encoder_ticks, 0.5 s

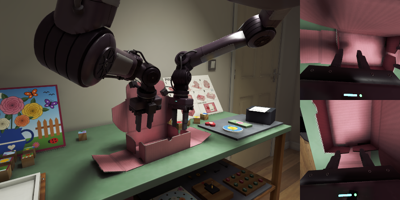R joints 51 25 -75 63 -70 -22 25, 486 -128 78, -5 11 -99, 100 6 -4, 53. L joints 24 17 -46 84 -53 -67 101, 482 48 108, 28 -3 -96, 6 -100 5, 37. Torso joints 916. Base. Camera -93 346 323, 85 -49 -17, -50 -86 -3
2631,2335,1197,2770,1257,1797,2328,53,2320,2244,1528,3002,1444,1290,3192,37,916,0,0,2048

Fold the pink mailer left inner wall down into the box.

2613,2337,1183,2765,1313,1783,2304,56,2224,2469,1627,3109,1469,1512,3141,0,915,0,0,2048
